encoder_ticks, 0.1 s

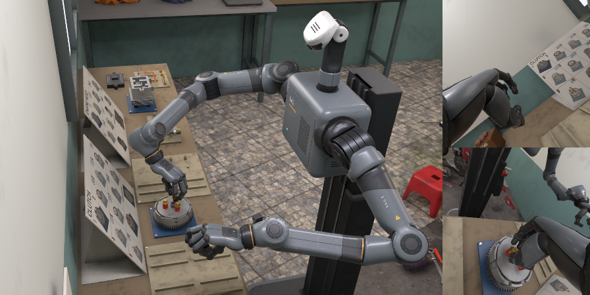R joints 63 44 -63 85 116 -84 -88, 516 -69 95, -4 5 -100, -71 70 6, 18, tips 17 30 123, 25 64 124, 6 64 125, -13 41 66. L joints -24 56 -3 129 -6 -19 57, 529 306 198, 64 -12 -76, -74 14 -66, 13, tips 17 -26 108, 26 -67 110, 6 -44 75, -13 -40 67. Torso joints 710. Base. Camera 731 1221 1154, -23 -80 -55, -97 25 4
2768,2547,1332,3011,3368,1089,1047,18,17,30,123,25,64,124,6,64,125,-13,41,66,1777,2688,2012,3515,1983,1834,2695,13,17,-26,108,26,-67,110,6,-44,75,-13,-40,67,710,0,0,2048

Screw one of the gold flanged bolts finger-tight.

2816,2466,1300,2917,3360,952,872,11,17,33,124,25,61,124,6,60,125,-13,41,66,1776,2686,2011,3516,1982,1835,2695,13,17,-26,108,26,-67,109,6,-44,75,-13,-40,66,711,0,0,2048
